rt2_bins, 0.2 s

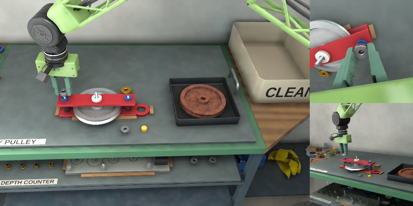R 1058 133 95, 0 0 -100, 95 31 0, 25. Camera 567 758 775, 21 -70 -68, -94 -33 4

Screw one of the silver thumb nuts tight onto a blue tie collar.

0 128 128 127 128 128 128 255
